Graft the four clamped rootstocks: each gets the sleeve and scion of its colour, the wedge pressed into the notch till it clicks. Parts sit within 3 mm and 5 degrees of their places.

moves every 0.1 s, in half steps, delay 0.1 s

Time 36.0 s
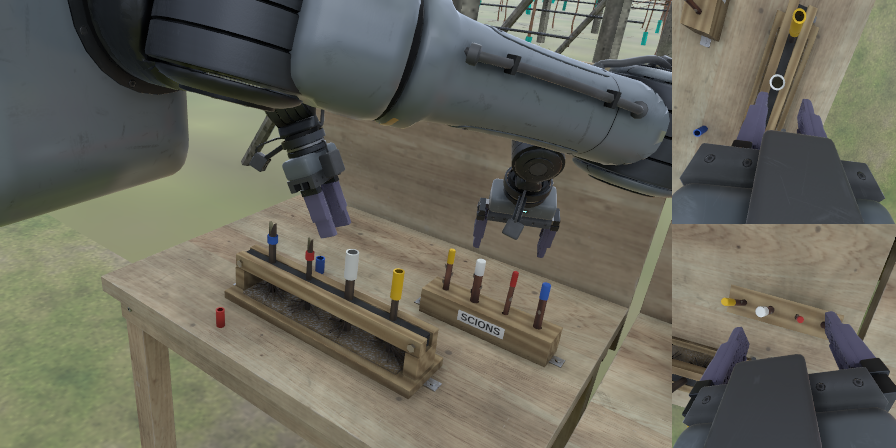C526 R580611465509591541597500477094e566531365 L501606458538590481453501412038e402542494

L405550508499500502500
L406550511
L406550511
L406550511e407496489
L409552511
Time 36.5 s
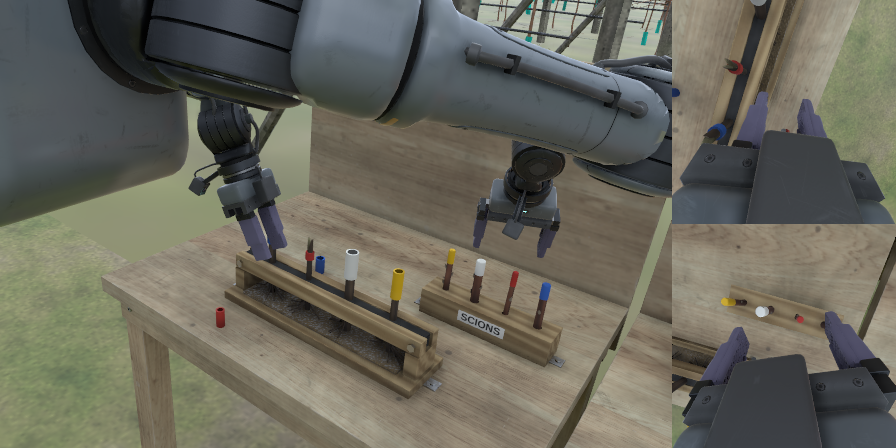C526 R580611465509591541597500477094e566531365 L475620460537591480453500412038e376544492

L423556509
L439562504
L465568503
L485570503
L496556502
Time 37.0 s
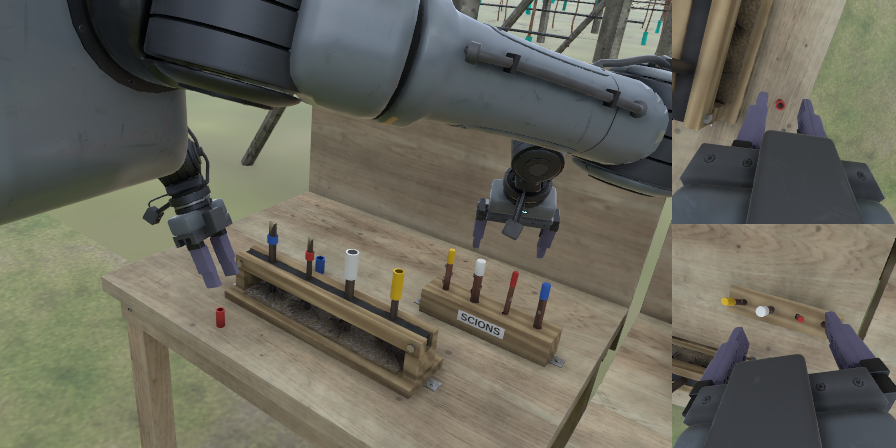C526 R580611465509591541597500477094e566531365 L459637462537591480453500412038e364548488

L498536499
L500516500
hold
hold
hold
hold
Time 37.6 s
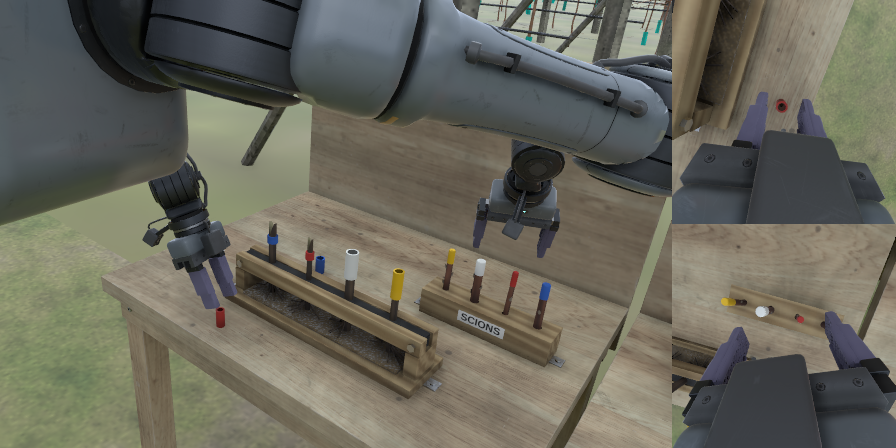C526 R580611465509591541597500477094e566531365 L458644462537591480453500412038e365550487

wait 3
L500512500
L500526500
L500536497
L500538497
L500532500
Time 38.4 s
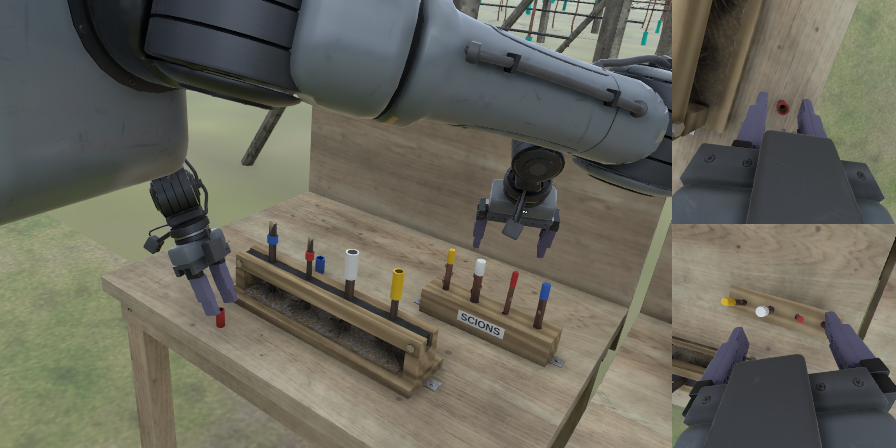C526 R580611465510591541597500477094e566531365 L458650462537591480453500412038e366553485

L499524502
L500512500
hold
L500500500
L500500500502500501472
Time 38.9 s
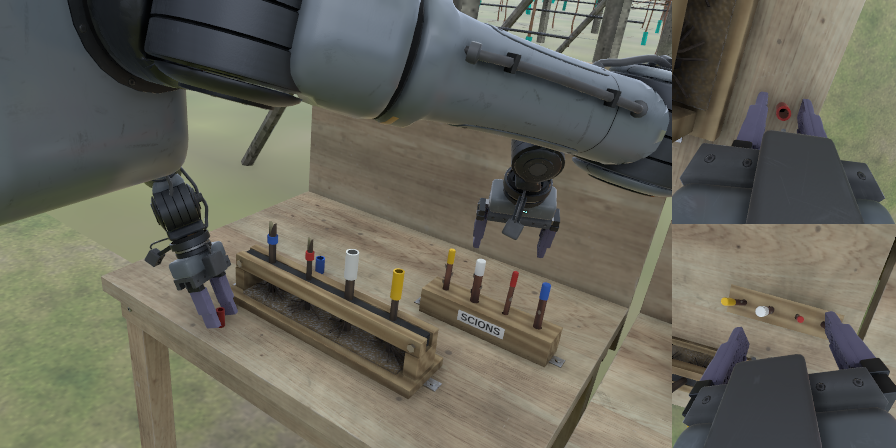C526 R580611465510591541597500477094e566531365 L458654462537591480453500412038e367555485

hold
L500500500
hold
hold
hold
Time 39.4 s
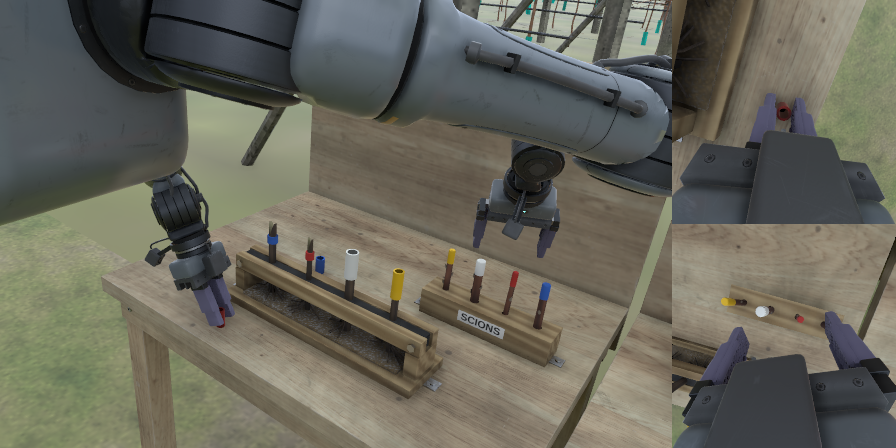C526 R580611465509591541597500477094e566531365 L458654462537591481453500412015e367555485

hold
hold
L500500500500500500495
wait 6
L500484500498500499504e498488509
L503462500
L514438505498500496500
L530422508495500494500
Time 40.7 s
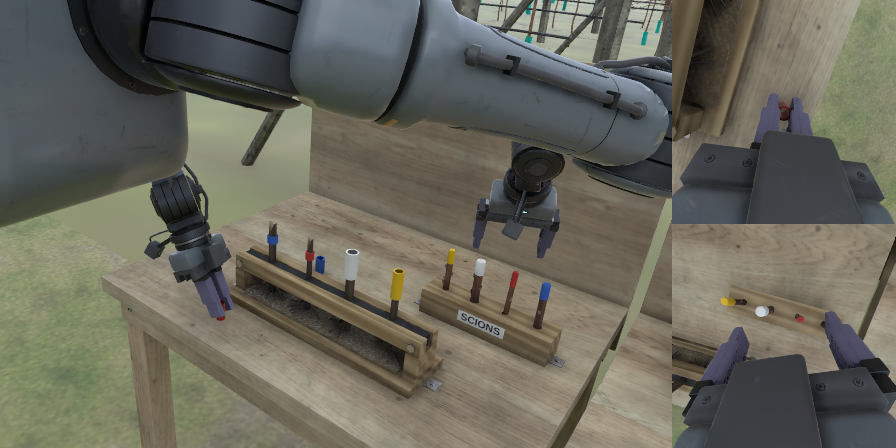C526 R580611465509591541597500477094e566531365 L459646462539590480453500412015e366551487

L551416512492500491500
L566418516489500489500
L575418517487500485500
L579418518486500482500
L581418519486500482500e536484515
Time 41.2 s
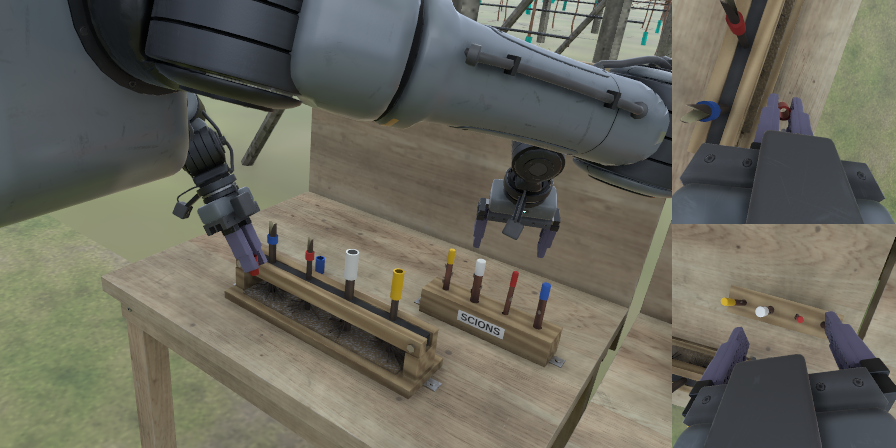C526 R580611465510591541597500477094e566531365 L477623467549582471453497412015e371546491

L579422518487500485500
L569436518488500486500
L557454514491500485500
L537478508493500490500
L519498505496500495500
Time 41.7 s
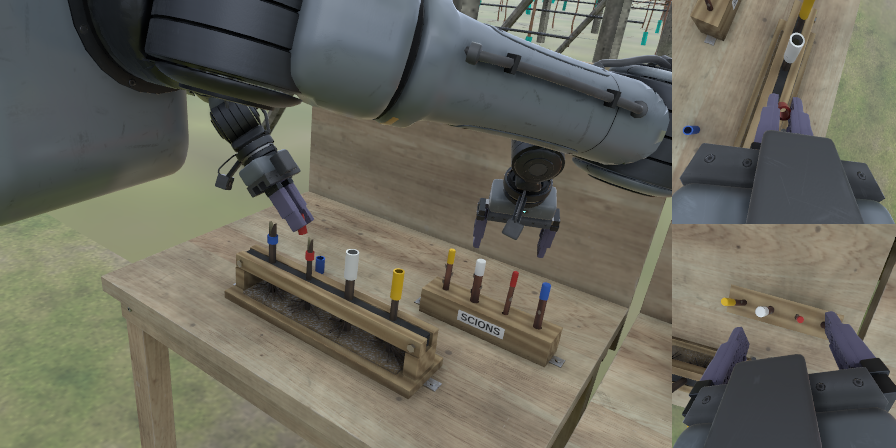C526 R580611465510591541597500477094e566531365 L494608471559572463452494412015e380545493

hold
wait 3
L500500500
hold
L500504500
L499512502
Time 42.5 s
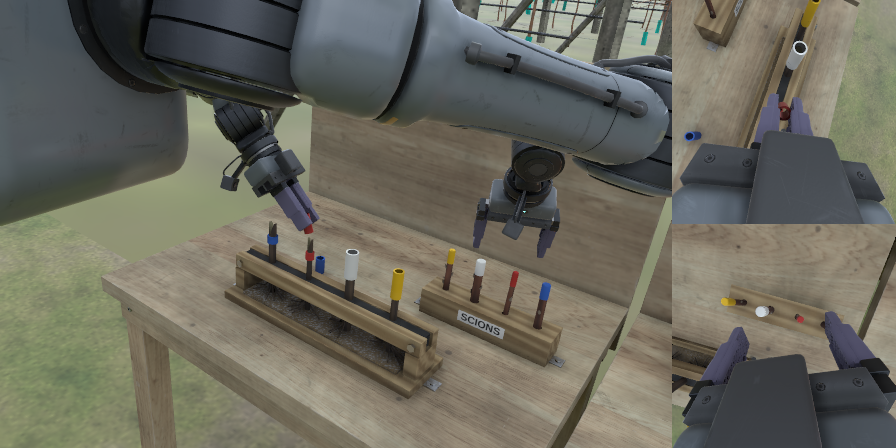C526 R580611465509591541597500477094e566531365 L495609471560571463452494412015e381545493

L498516503502500501500
L499512502
L503506500
L504502498
L505500496
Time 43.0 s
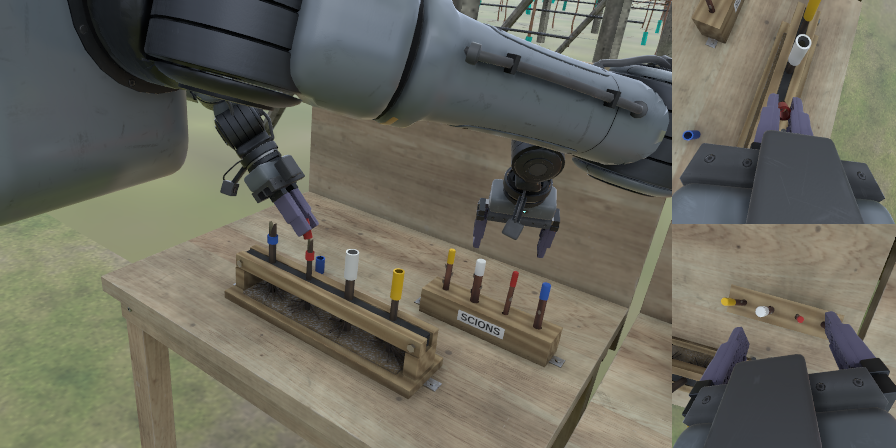C526 R580611465510591541597500477094e566531365 L495612471559572463452494412015e381546492

L505500496
L504500498502500501500
L501500498502500504500
L502502497507500510500
L502504497512500517500
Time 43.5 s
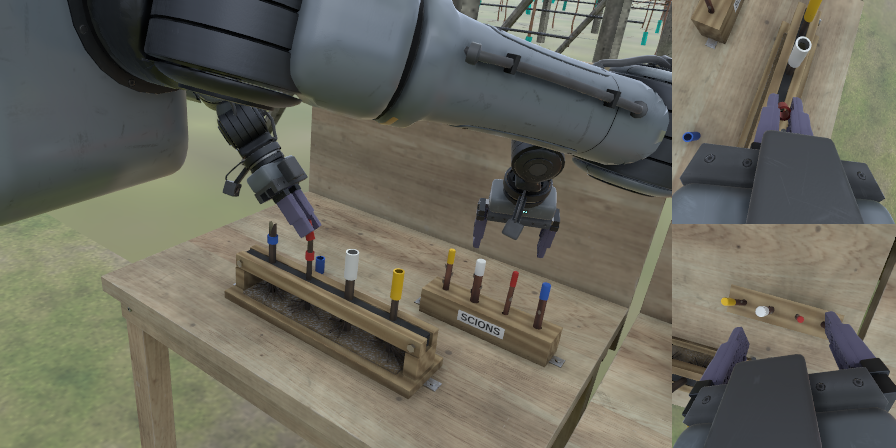C526 R580611465509591541597500477094e566531365 L496612471558574464452495412015e384546493

L502504497517500521500
L501504498517500523500
L501504498517500523500
L500504500517500521500
L500504500512500514500
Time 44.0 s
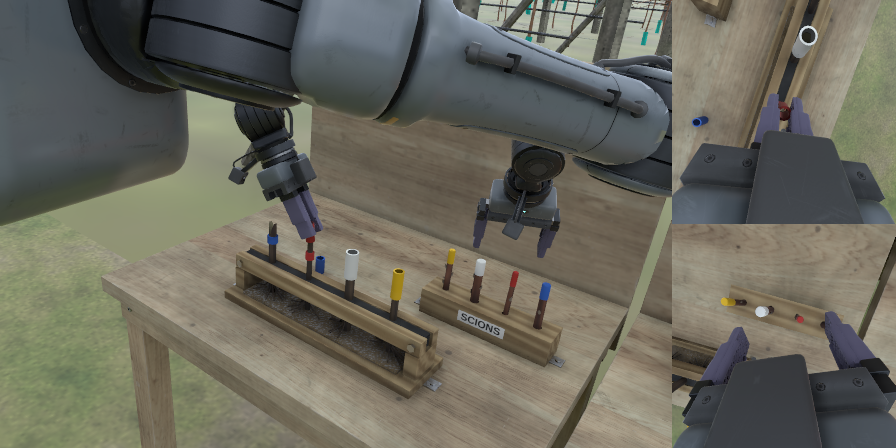C526 R580611465510591541597500477094e566531365 L497613470541588477453499412015e397542495

L499502502505500506500
hold
hold
hold
L499504502
L499510502
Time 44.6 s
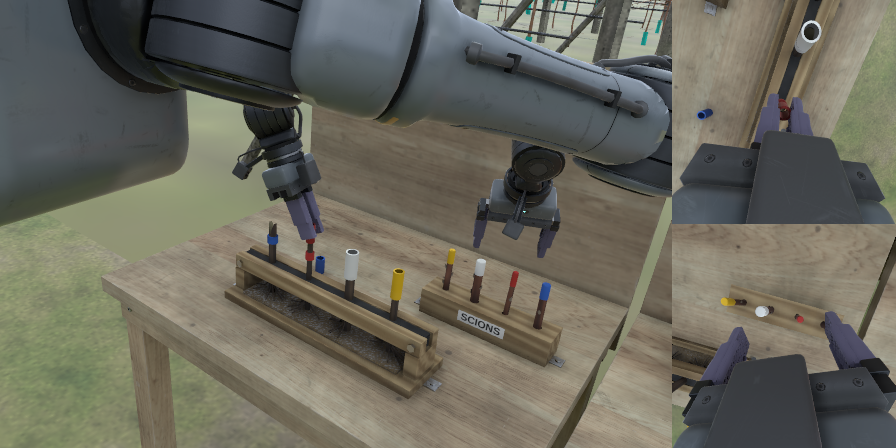C526 R580611465510591541597500477094e566531365 L497613470537591480453500412015e399541494

L497516500
L497520500
L497518500
L497514500500500500529
hold
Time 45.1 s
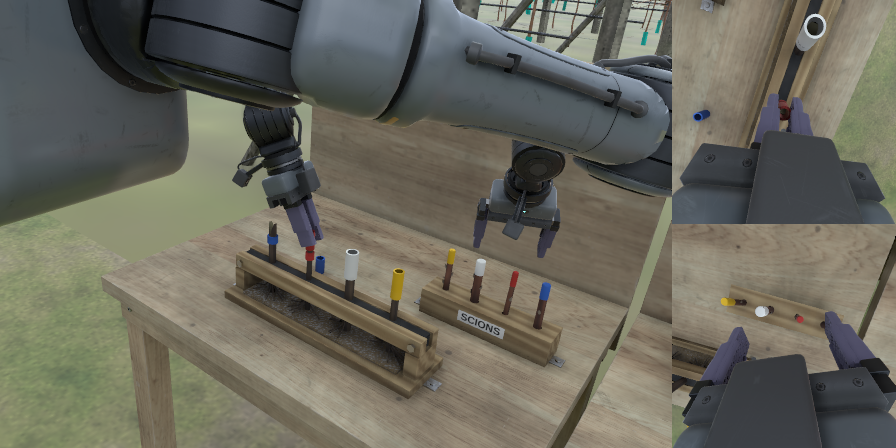C526 R580611465510591541597500477094e566531365 L497618470538591480453500412015e398543494

hold
hold
L500500500
hold
hold
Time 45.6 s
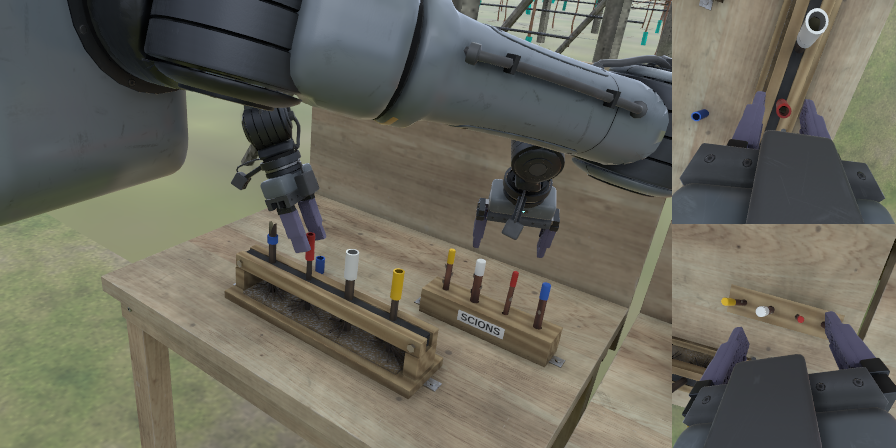C526 R580611465509591541597500477094e566531365 L496618470538591480453500412044e398543494

hold
L500484500e501486506
L500466500500500500497
L500444503
L501432506
L503450520
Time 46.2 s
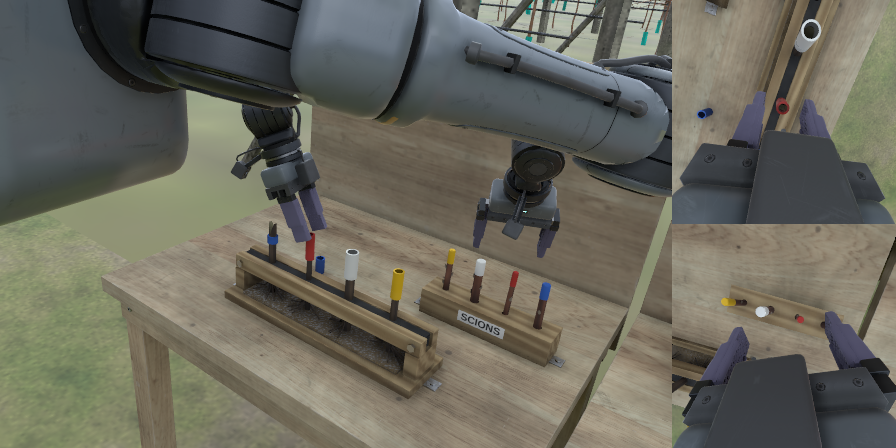C526 R580611465509591541597500477094e566531365 L497609471538590481453501412043e398538496

L506482535
L505522552
L507550566
L508566572
L508568572
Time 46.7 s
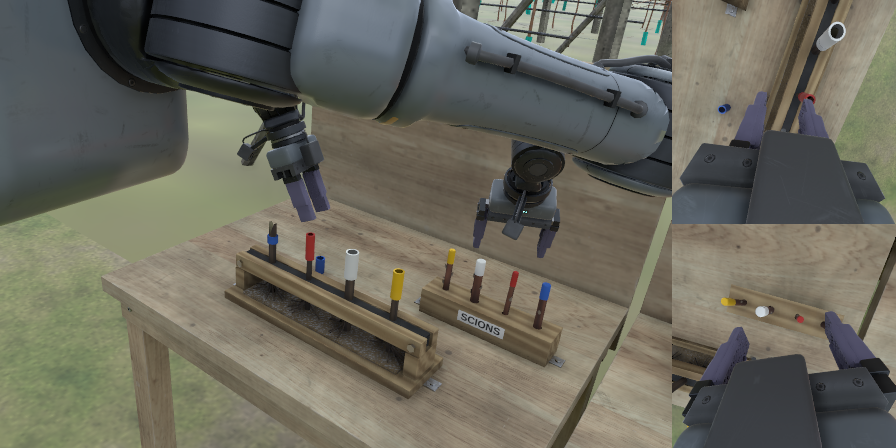C526 R580611465510591541597500477094e566531365 L498612484538591480453500412041e400538495

L508568572
L508568575
L508568575
L508568572
L507568563
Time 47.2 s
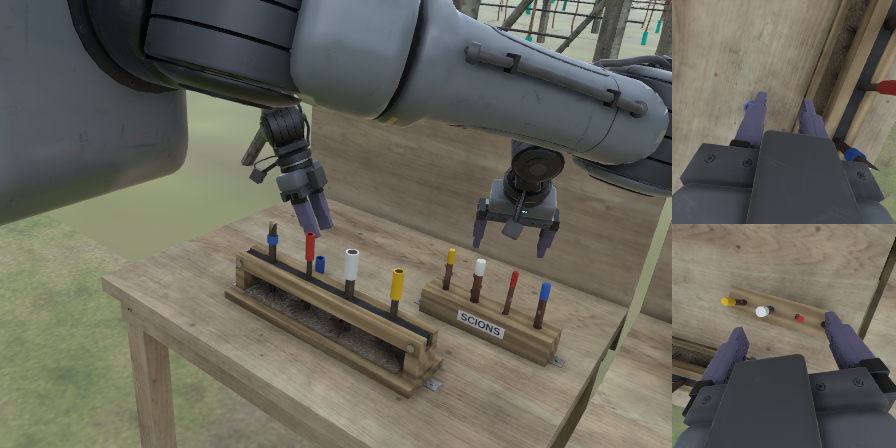C526 R580611465510591541597500477094e566531365 L500631504538590480453500412041e412543491

L507562553
L503546535
L501530518
L498516509502500501500
hold
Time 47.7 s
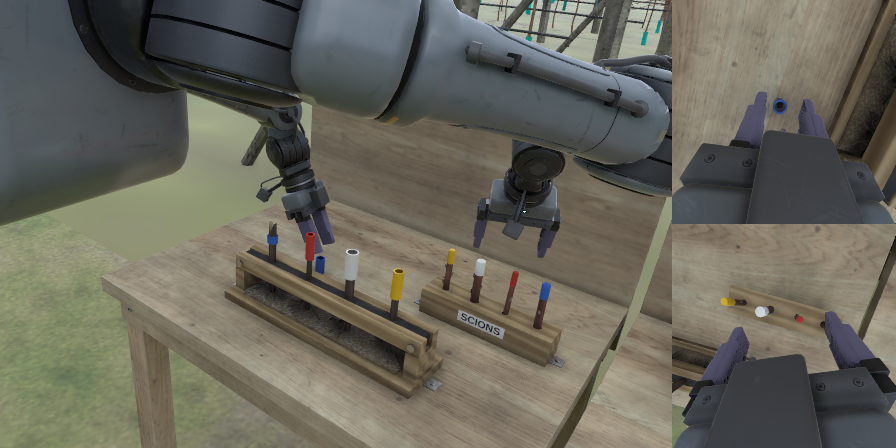C526 R580611465510591541597500477094e566531365 L501644514538590480453500412041e426545484

hold
hold
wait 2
L500502500
hold
hold
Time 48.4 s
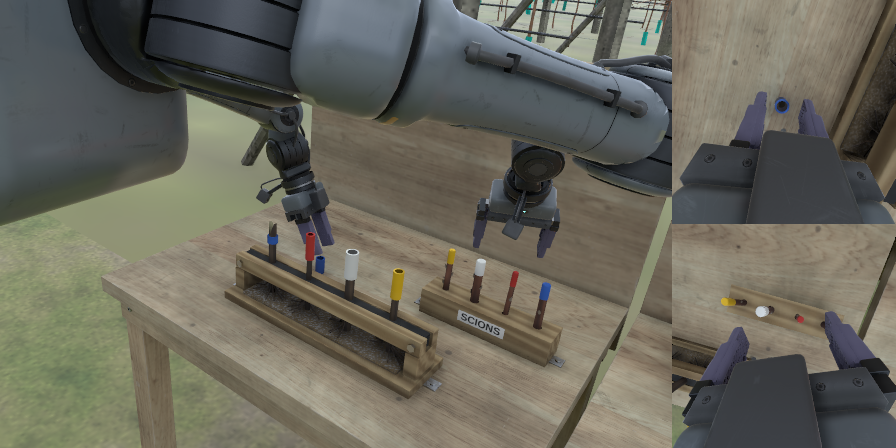C526 R580611465509591541597500477094e566531365 L501644514537591480453500412041e426545484

hold
L500514500
L500528500
L500538497e538514471
L500538500e546518460
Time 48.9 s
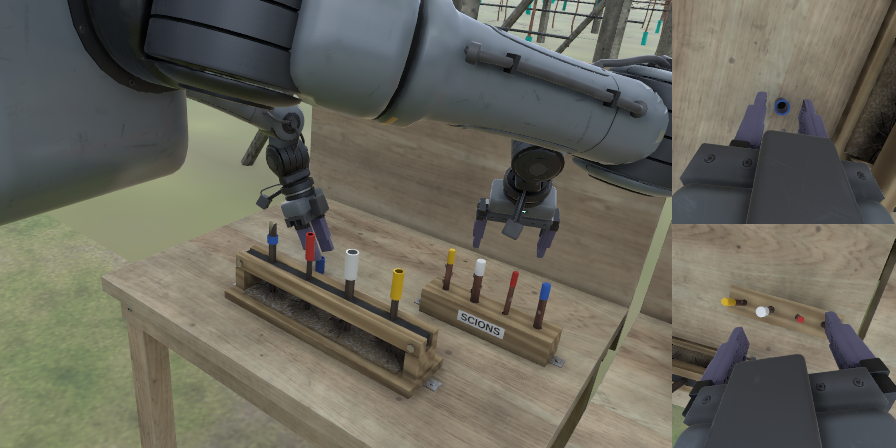C526 R580611465510591541597500477094e566531365 L501649514537591480453500412041e431547480

L499532502500498500500e543520457
L502524501e528518466
Le513510483
hold
hold
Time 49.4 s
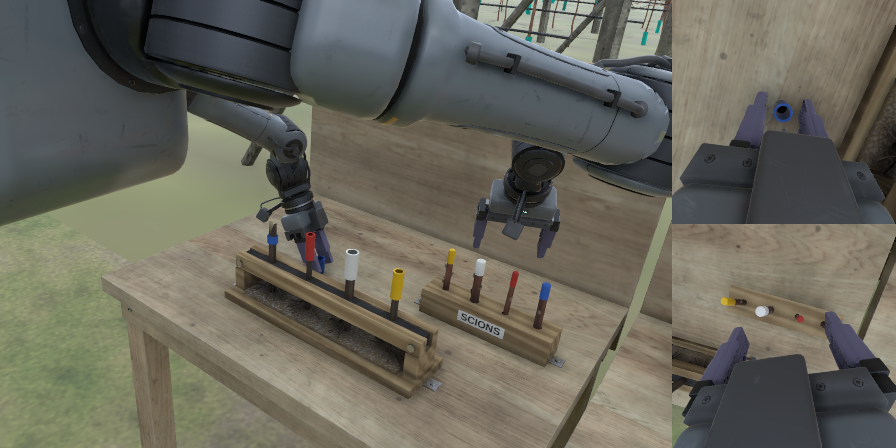C526 R580611465509591541597500477094e566531365 L501654514538591480453500412041e438551473

L500500500500502500474
hold
hold
hold
hold
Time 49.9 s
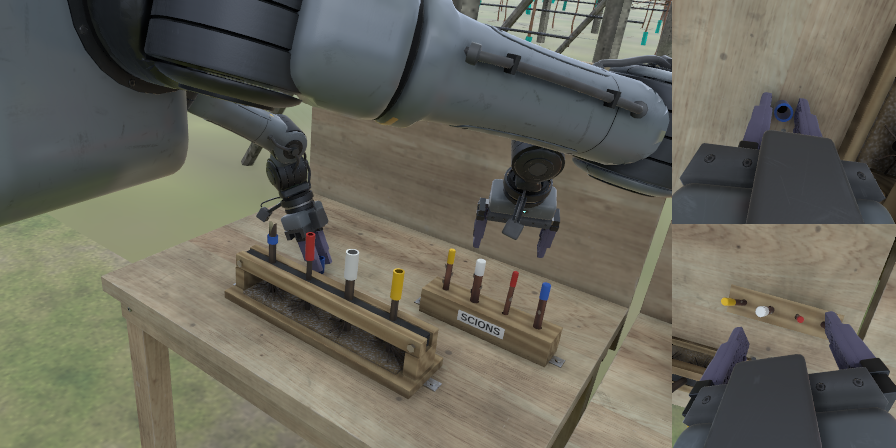C526 R580611465509591541597500477094e566531365 L501654514537591480453500412019e438551473

hold
hold
L500500500500500500494
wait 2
L498486499500498500500e483488522
L498468499e453476552
L500436503e425464571
L499410502e418460568
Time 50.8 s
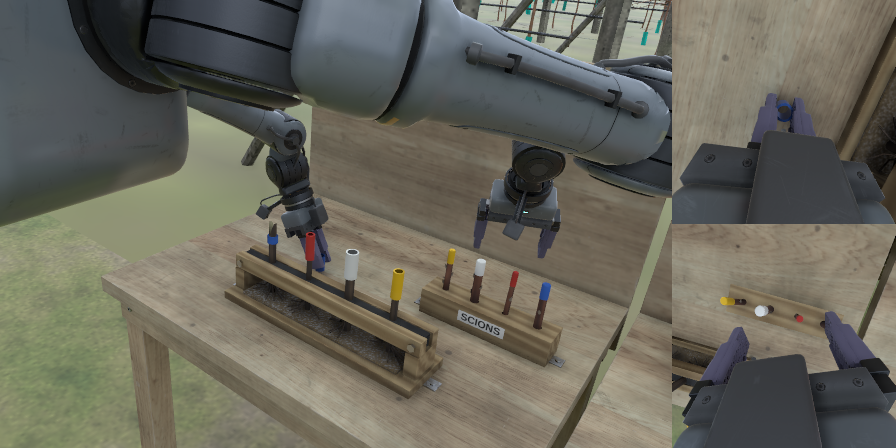C526 R580611465510591541597500477094e566531365 L501650514537591481453500411019e428546483

L497398498e425458558
L494402488497502498500
L482412474493502492500
L467426457490500490500
L452442441485500486500
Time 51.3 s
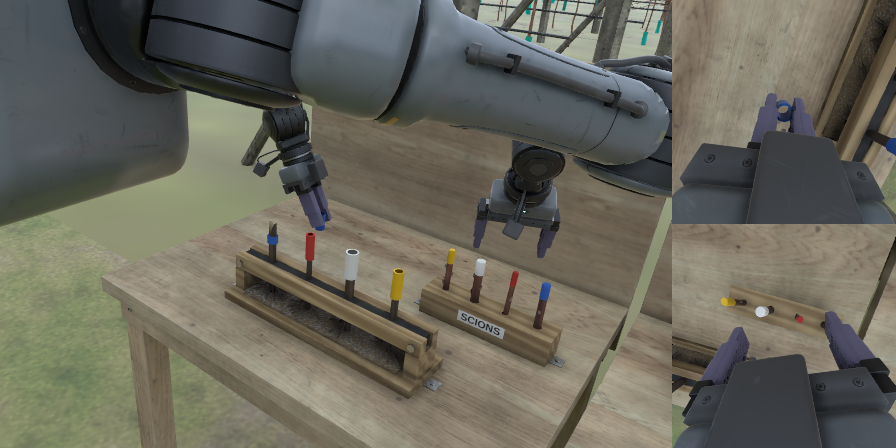C526 R580611465510591541597500477094e566531365 L498624511541589479453500412019e404538495

L445450427482502481500
L438454422483502479500
L440456424483500479500
L447466431485500481500
L455480443487502485500
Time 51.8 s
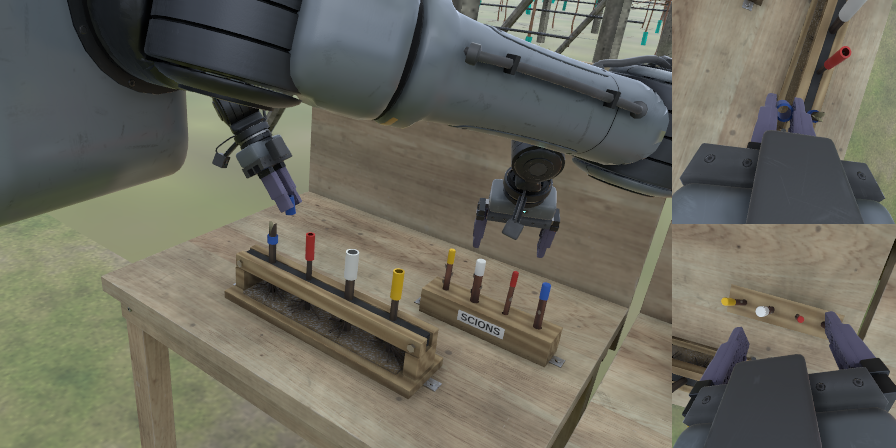C526 R580611465509591541597500477094e566531365 L483610492555577467453496412019e373540493

L474494462490502490500
L487504480495502494500
L496506492
L498504499498500499500
L500502500
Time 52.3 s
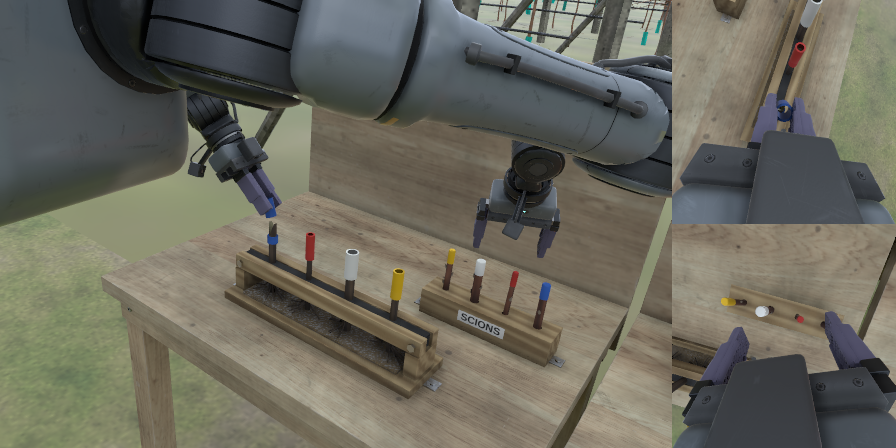C526 R580611465509591541597500477094e566531365 L477609485560571463452494413019e366541491

hold
L500502500
L503508500e503496502
L504516498
L503514500
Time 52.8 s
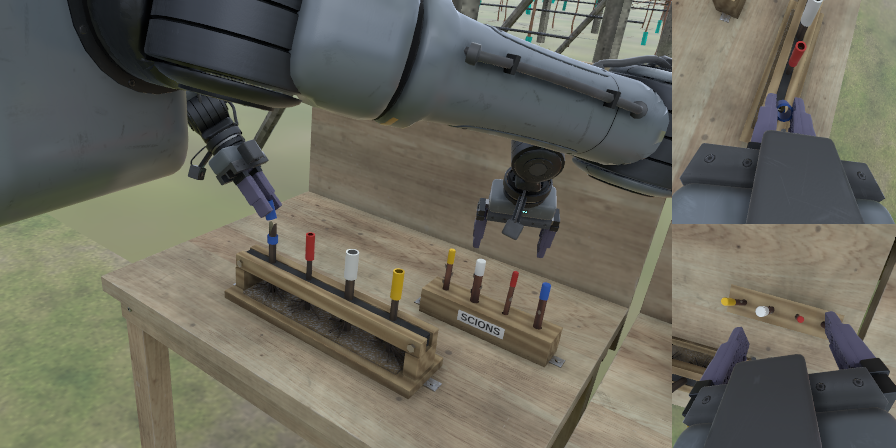C526 R580611465510591541597500477094e566531365 L478611485560571462452494413019e367541492

L501508498
L503504500
L505502496
L505500496
L506500495
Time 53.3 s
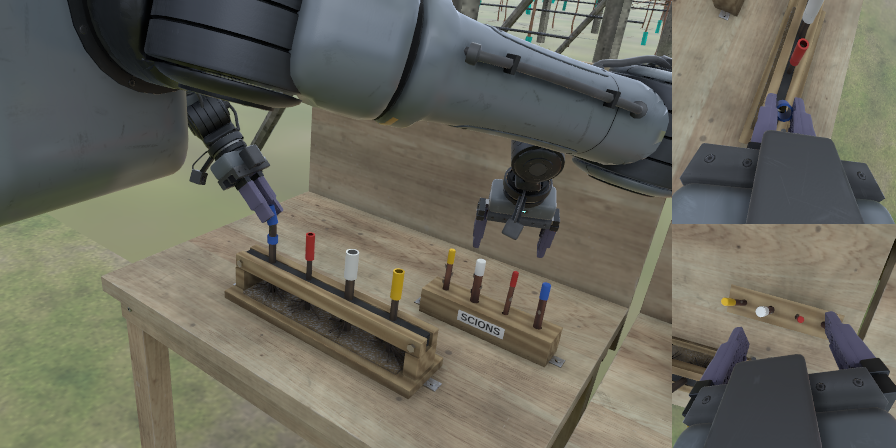C526 R580611465509591541597500477094e566531365 L478612485559571463452494412019e367542492

L506500495502500501500
L506500495505500506500
L506502495510500513500
L508504493512500517500
L506506495515500519500
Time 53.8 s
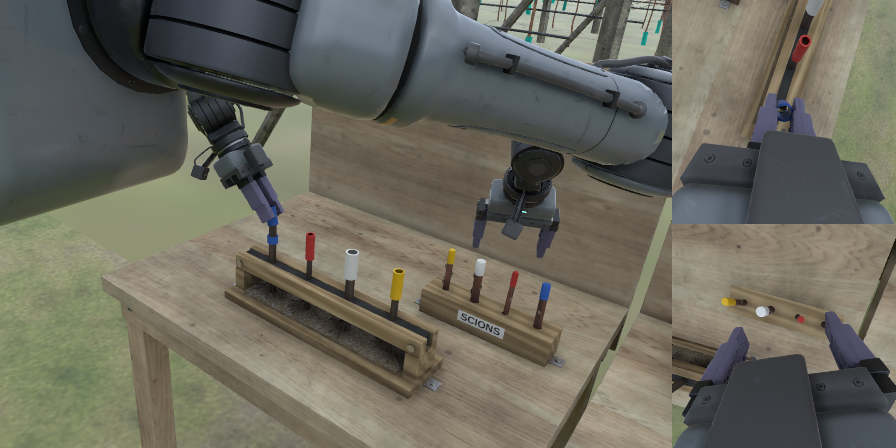C526 R580611465509591541597500477094e566531365 L479613484552580469453496412019e371541493

L506506495519502522500
L505506496517500521500
L503504500515500517500
L501502498508500509500
hold
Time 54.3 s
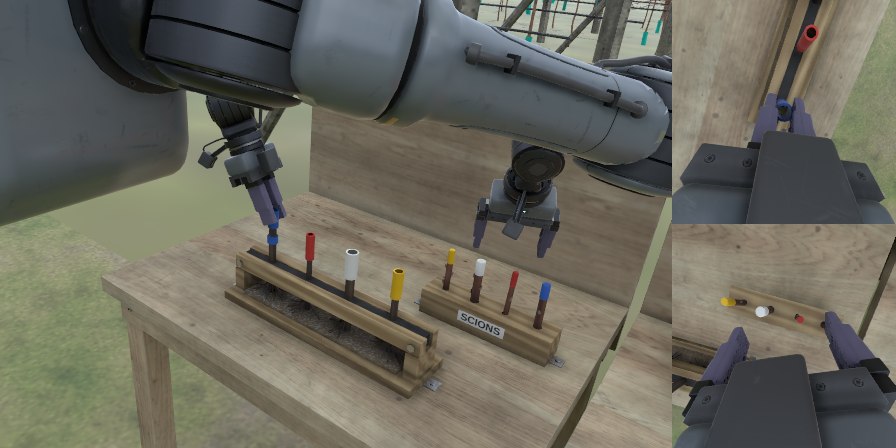C526 R580611465510591541597500477094e566531365 L479614484537591481453501412019e381539495

hold
hold
L500506500
L500510500
L500516500498500499500
L500518500
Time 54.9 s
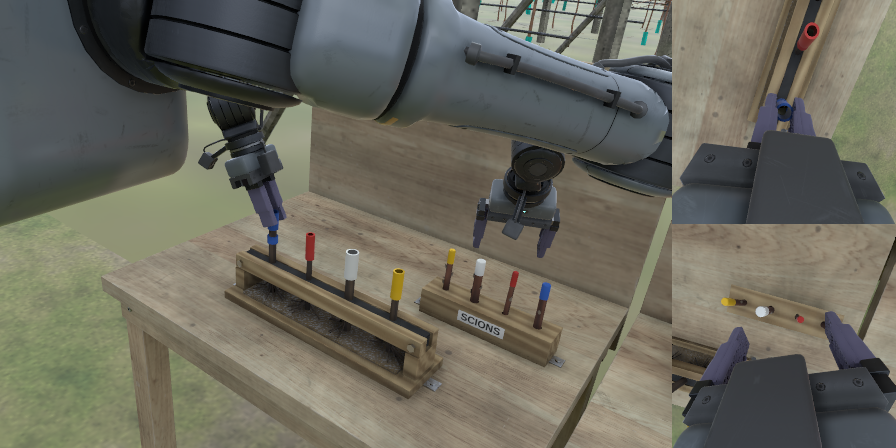C526 R580611465509591541597500477094e566531365 L479615484538591480453500412019e381540495

L501516498
L501512498500500500525
hold
hold
hold
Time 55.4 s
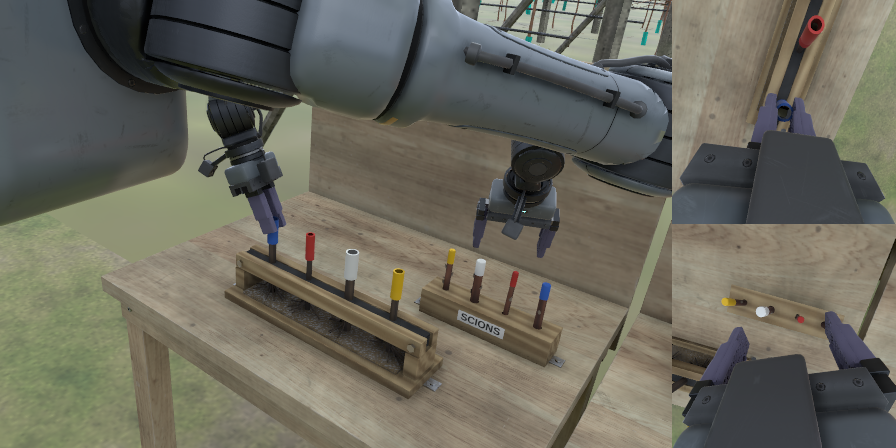C526 R580611465509591541597500477094e566531365 L479618484538590480453500412023e381541494

hold
hold
hold
hold
R503494500500498500460 L500486500
R504488498500494500460 L499468502
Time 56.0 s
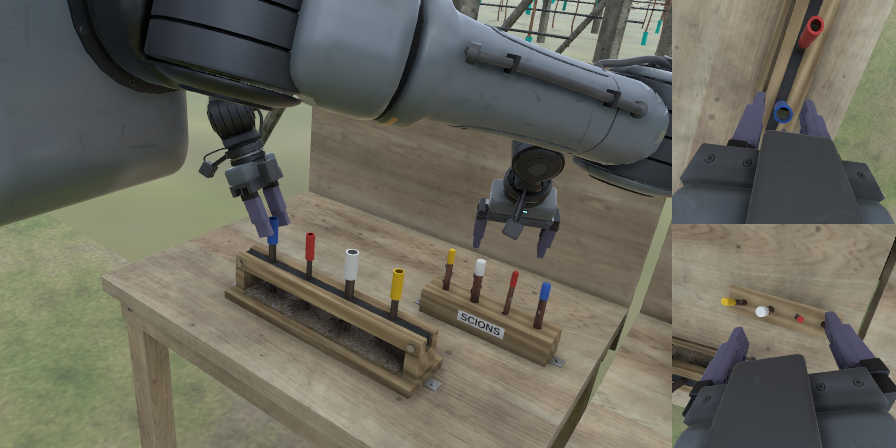C526 R580611465509591541597500478094e566531364 L479618484538590480453500412044e381541495

R510488497500486500460 L500444503
R515494494500478500500 L496428505
R520504490500472500460 L485426513
R521512489500468500469 L470436522499498502500
R521516489500468500500 L451452538e455462503
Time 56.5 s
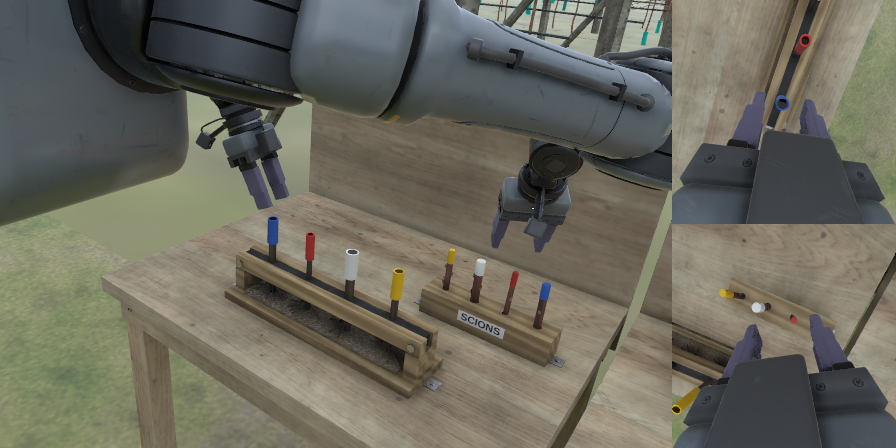C526 R584610463501591542600500497045e567529364 L477602486538590480453500412044e377533497

R521516489500468500500 L438466551500496500500
R521518489500466500500 L432472556500496500500
R521518489500466500500 L430474555500496500540
R523516487500468500500 L432472556500496500540
R523516487500468500500 L429474556502494501540
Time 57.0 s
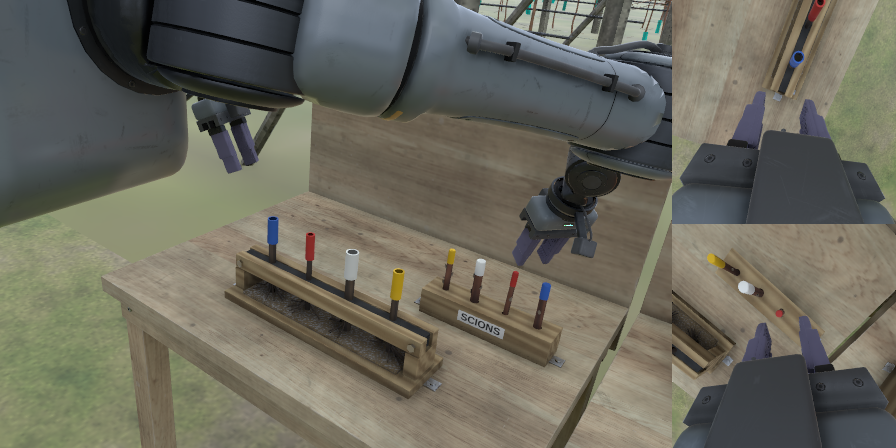C526 R590615460488591540596500528036e565529370 L459592500539590482457500410044e360525494

R521516489500468500500 L432474556502494501540
R520514490500470500500 L438476551500496500533
R516510492500478500500 L454482537
R511506496500486500500 L470490522500498500500
L487496510
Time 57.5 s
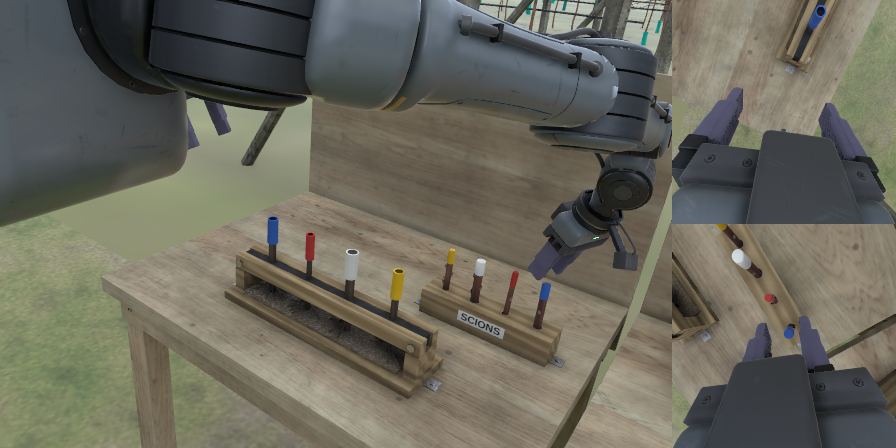C526 R595618457478590536585500552036e559529383 L444586513539590483460501408094e351521491

R501500498
R501500498
hold
R500504500
R500514500
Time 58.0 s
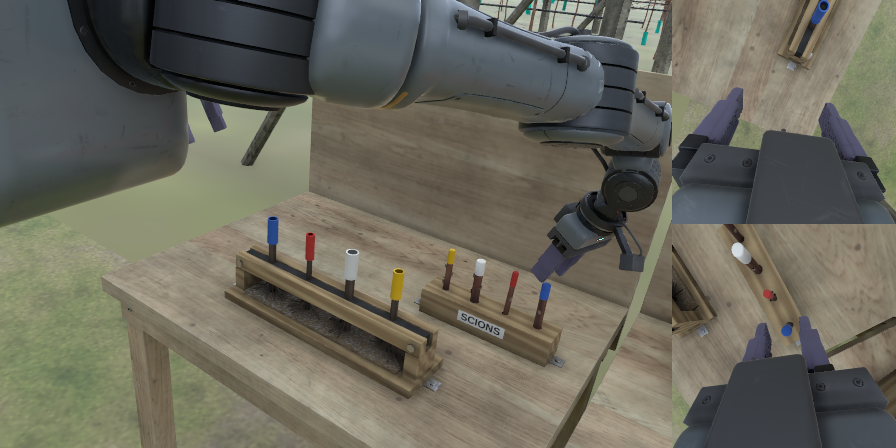C526 R595618457477591536585500553036e558529384 L443586513539590484461501408094e351521491

R500526500
R500536500
R500540500
R500534500
R500524500
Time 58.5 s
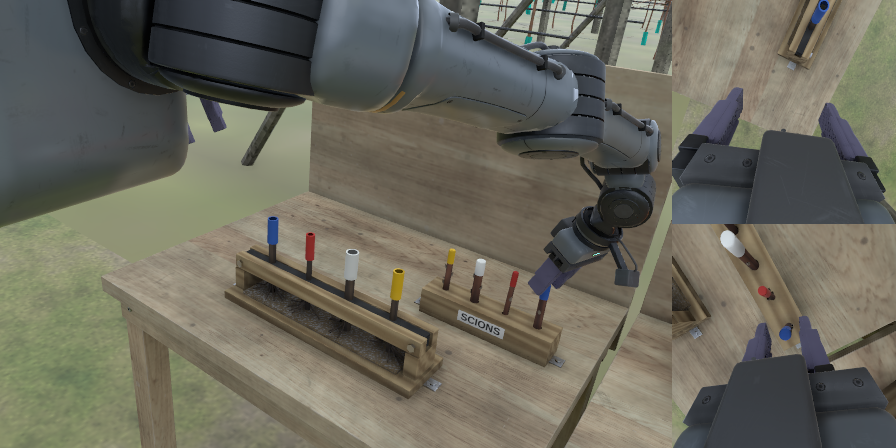C526 R595627457477591536585501553036e553535389 L443586513539591484461500408094e351521491

R503512500 L500500500
hold
hold
R500500500500500500464
hold
hold
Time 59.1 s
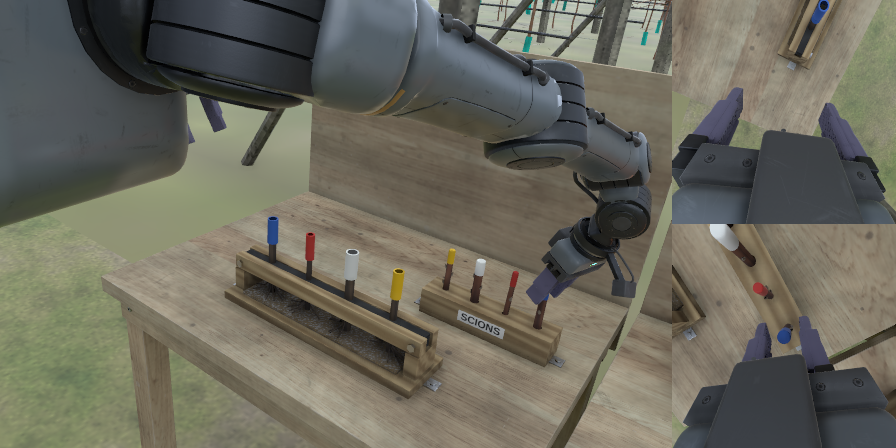C526 R596629457477591536585500553036e552536390 L443586513539591484461500408094e351521491

hold
hold
hold
hold
hold
R500484500
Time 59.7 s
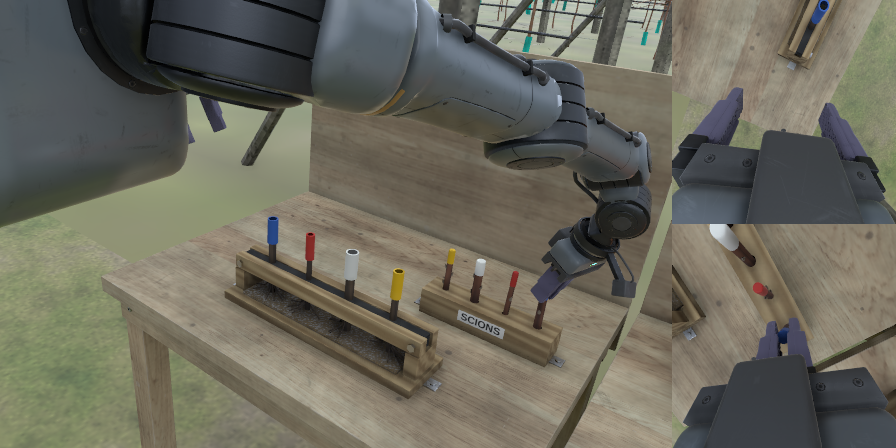C526 R596629457477591536585500553013e552536390 L443586513539591484461500408094e351521491

R500466500
R500436500e539456462
R500414500e549442447
R501398498e542442452
R494398501
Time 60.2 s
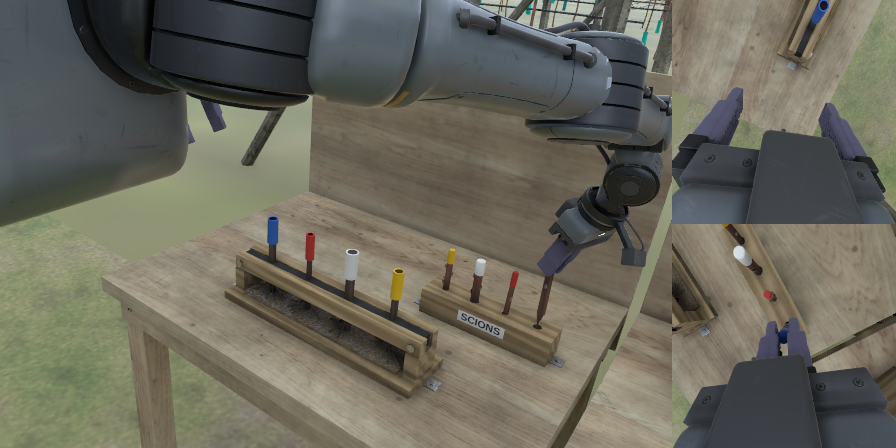C526 R596610457478591536585500553013e562524380 L443586513539590484461500408094e351520491

R478414506500498500500
R460432510
R435456516497500500500
R415476523
R402488526
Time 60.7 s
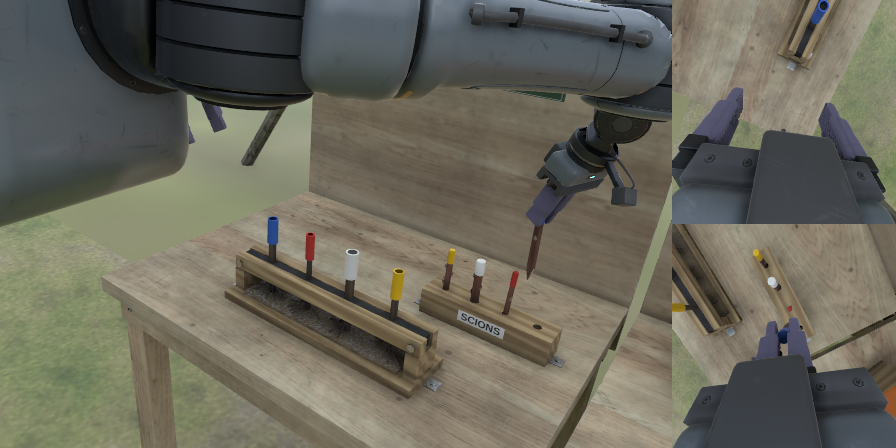C526 R582594460478591535585500553013e567518370 L443586513539590484461500408094e351520491

R398490525498498499500
R396492526e500500507
R398492528497498500500
R399490526
R399490526497500500500
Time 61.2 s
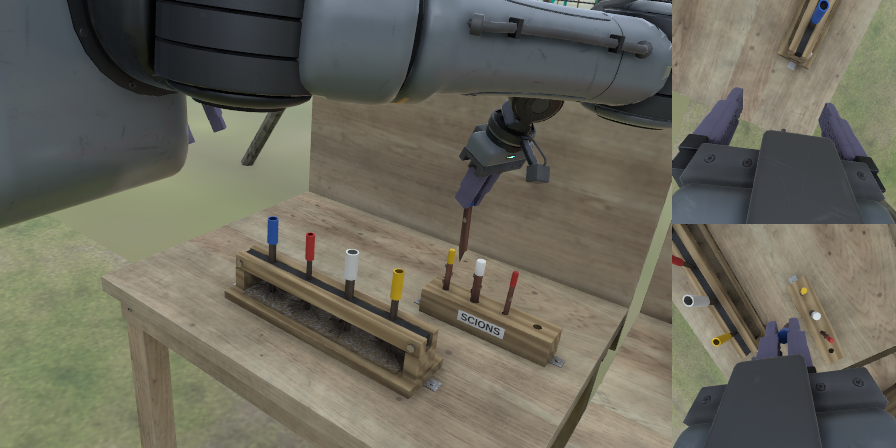C526 R554591468478592533584500554013e566519372 L443586513539591484461500408094e351521491

R399492526
R398490528497498500500
R399490526
R399490526498500499500
R399492526498500499500e470492552
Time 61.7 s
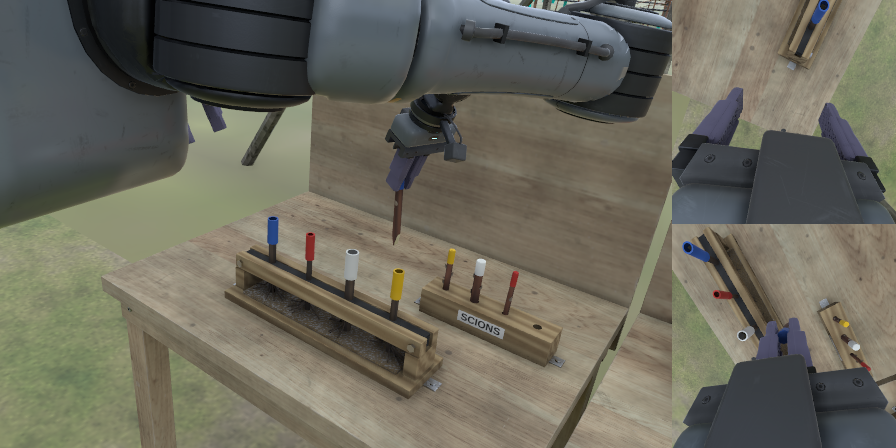C526 R526589475479593531584501555013e560521383 L443586513539591484461500408094e351521491

R398492528e465492556
R398490528497498500500
R398492525
R399490526498500499500
R402490526498500499500
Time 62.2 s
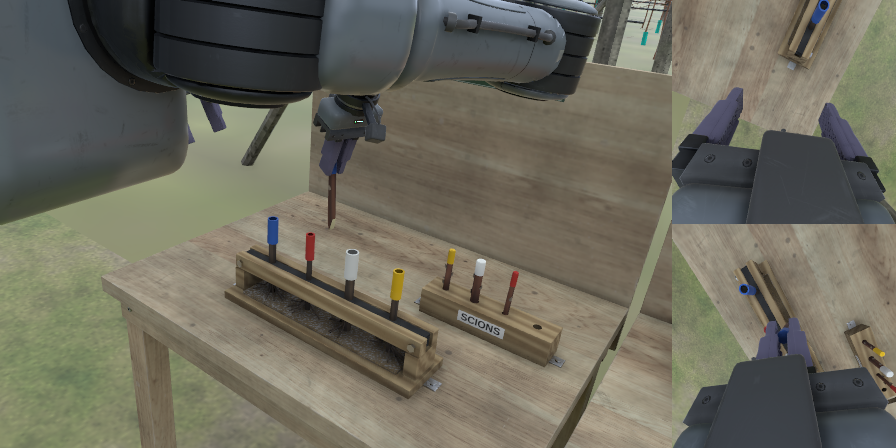C526 R498586482479594529583502555013e548520399 L443586513539591484461500408094e351520491

R405490525498498499500e443476557
R412492523498498499500e443466552 Le500494503
R434492517498500499500
R456494511 L500498503500500500500
R479500504 L500502500
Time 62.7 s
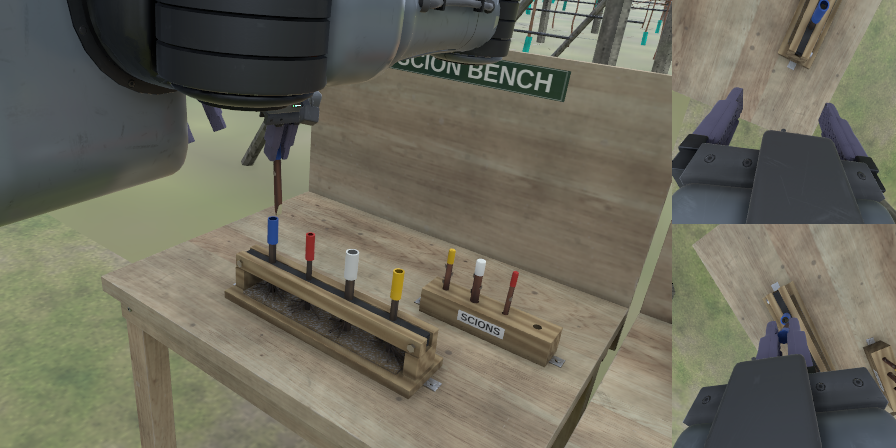C526 R477584488480594527583502556013e535515411 L442586514539591484461500408094e351519491

L501500498
hold
hold
R503508500500504503500
R504514501500508503500
R503514502500506503500
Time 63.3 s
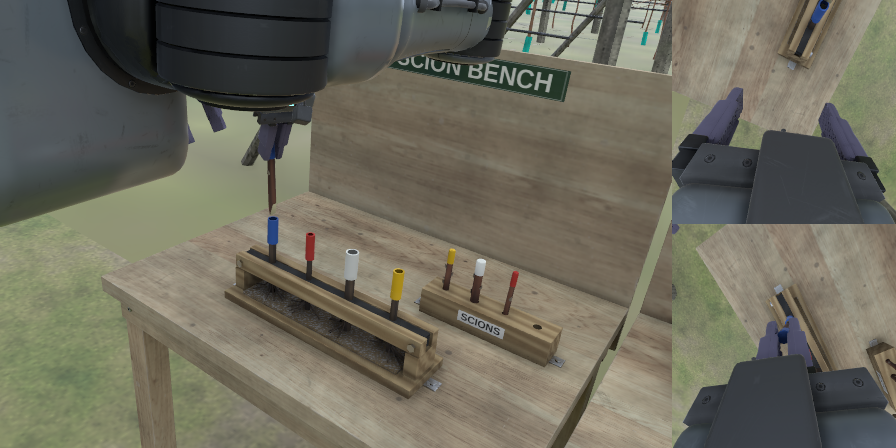C526 R477585488479594528584503554013e535516411 L442586513539591484461500408094e351520491

R500510503
R500510500
R500510500
hold
hold
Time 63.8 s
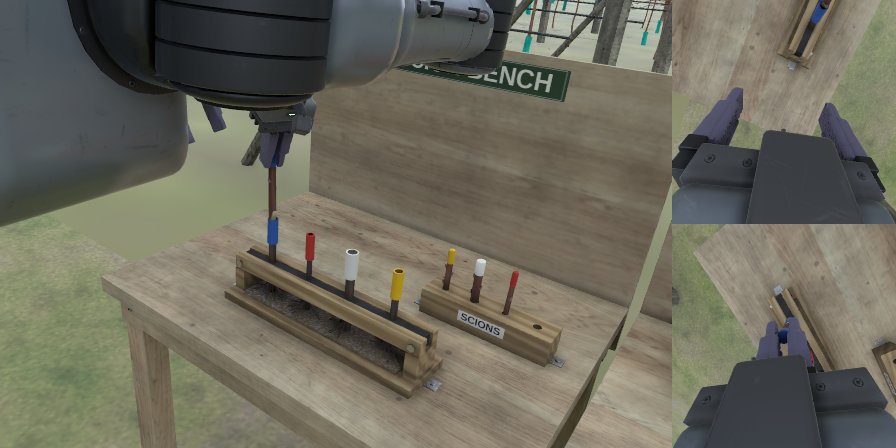C526 R477588488479594528585503552013e535518411 L442586513539591484461500408094e351520491

R500500500
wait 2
R501506496
R502514494
R502516494
R501514496
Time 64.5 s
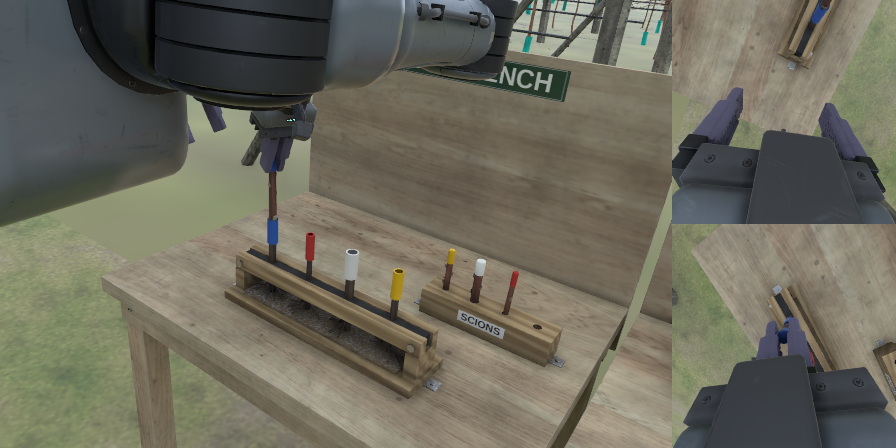C526 R477590488479593529585503552013e536519410 L442586514539591484461500408094e351520491

R500512497
R500510497
R500508497502500501500
R501508496506500502500
R504508495509500505500
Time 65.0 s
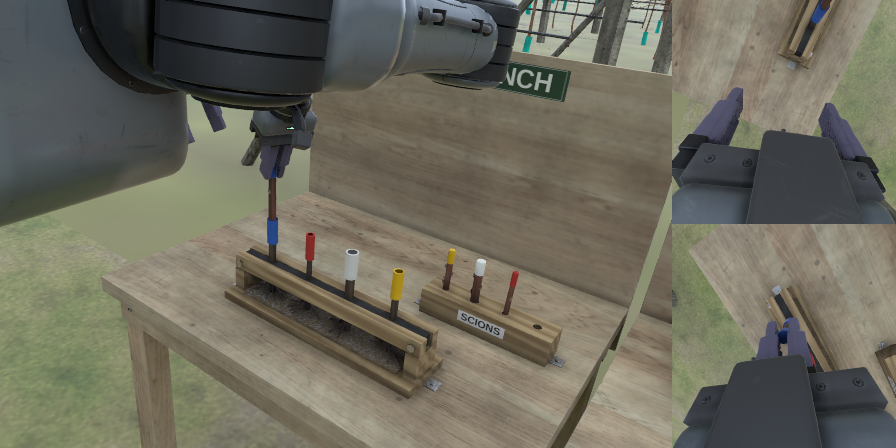C526 R477593487478592531585502552013e538522408 L442586513539591484461500408094e351520491

R503508492512500504500
R503510492510500503500
R502516494506500502500
R500522497
R500524497
